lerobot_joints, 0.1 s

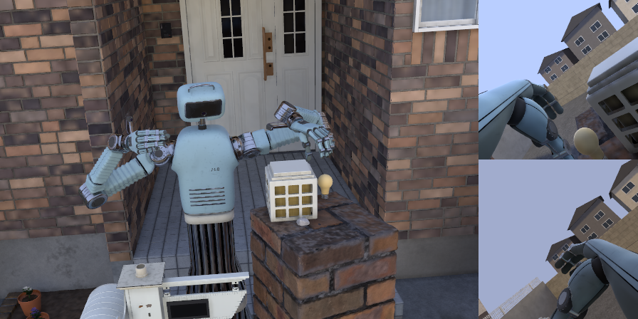R joints 26 61 25 141 -102 44 -80, 368 -118 1626, -2 100 -3, 95 3 32, 108, tips 16 23 126, 25 155 127, 7 155 127, -11 156 122, -28 156 103. L joints -46 94 85 133 62 -80 62, 387 408 1520, 34 16 -93, -84 -39 -37, 84, tips 16 -40 127, 25 -139 127, 6 -140 127, -11 -139 122, -28 -140 106. Torso joints 637. Camera 2030 88 2122, -94 3 -34, 5 100 -6
{"right_j1.pos": 26.0, "right_j2.pos": 60.7, "right_j3.pos": 25.0, "right_j4.pos": 140.7, "right_j5.pos": -102.2, "right_j6.pos": 44.4, "right_j7.pos": -79.5, "right_grip.pos": 100, "right_thumb_x.pos": 16.1, "right_thumb_y.pos": 22.8, "right_thumb_z.pos": 126.3, "right_index_x.pos": 24.9, "right_index_y.pos": 155.3, "right_index_z.pos": 127.3, "right_middle_x.pos": 6.6, "right_middle_y.pos": 155.1, "right_middle_z.pos": 127.3, "right_ring_x.pos": -11.4, "right_ring_y.pos": 155.8, "right_ring_z.pos": 122.5, "right_little_x.pos": -28.0, "right_little_y.pos": 155.9, "right_little_z.pos": 103.0, "left_j1.pos": -46.1, "left_j2.pos": 94.4, "left_j3.pos": 84.6, "left_j4.pos": 133.4, "left_j5.pos": 62.4, "left_j6.pos": -79.5, "left_j7.pos": 62.2, "left_grip.pos": 77, "left_thumb_x.pos": 16.1, "left_thumb_y.pos": -39.6, "left_thumb_z.pos": 127.2, "left_index_x.pos": 24.8, "left_index_y.pos": -139.2, "left_index_z.pos": 127.4, "left_middle_x.pos": 6.4, "left_middle_y.pos": -140.1, "left_middle_z.pos": 127.4, "left_ring_x.pos": -11.2, "left_ring_y.pos": -138.5, "left_ring_z.pos": 122.4, "left_little_x.pos": -27.5, "left_little_y.pos": -140.0, "left_little_z.pos": 106.1, "t1.pos": 637.2}

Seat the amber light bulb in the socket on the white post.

{"right_j1.pos": 26.0, "right_j2.pos": 60.7, "right_j3.pos": 24.9, "right_j4.pos": 140.7, "right_j5.pos": -102.2, "right_j6.pos": 44.4, "right_j7.pos": -79.7, "right_grip.pos": 100, "right_thumb_x.pos": 16.1, "right_thumb_y.pos": 22.8, "right_thumb_z.pos": 126.3, "right_index_x.pos": 24.9, "right_index_y.pos": 155.3, "right_index_z.pos": 127.3, "right_middle_x.pos": 6.6, "right_middle_y.pos": 155.1, "right_middle_z.pos": 127.3, "right_ring_x.pos": -11.4, "right_ring_y.pos": 155.8, "right_ring_z.pos": 122.5, "right_little_x.pos": -28.0, "right_little_y.pos": 155.9, "right_little_z.pos": 103.0, "left_j1.pos": -47.1, "left_j2.pos": 99.6, "left_j3.pos": 82.0, "left_j4.pos": 125.0, "left_j5.pos": 67.6, "left_j6.pos": -78.7, "left_j7.pos": 59.4, "left_grip.pos": 67, "left_thumb_x.pos": 16.1, "left_thumb_y.pos": -45.8, "left_thumb_z.pos": 127.6, "left_index_x.pos": 24.8, "left_index_y.pos": -134.1, "left_index_z.pos": 127.9, "left_middle_x.pos": 6.4, "left_middle_y.pos": -134.9, "left_middle_z.pos": 127.4, "left_ring_x.pos": -11.2, "left_ring_y.pos": -133.5, "left_ring_z.pos": 122.4, "left_little_x.pos": -27.5, "left_little_y.pos": -135.1, "left_little_z.pos": 106.2, "t1.pos": 637.2}
